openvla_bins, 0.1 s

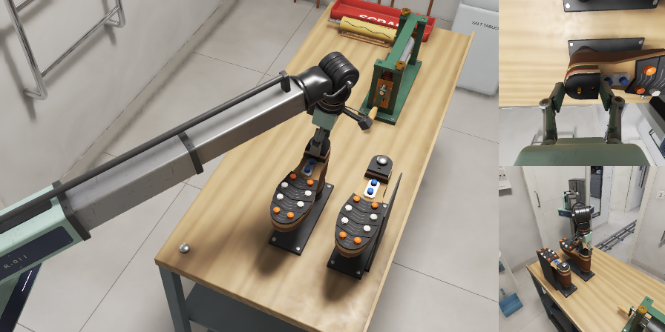R 177 -61 1381, -7 63 77, -43 68 -59, 60. Base. Camera 1210, -1 -66 -75

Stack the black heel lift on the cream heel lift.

128 128 128 128 128 128 194 128 128 128
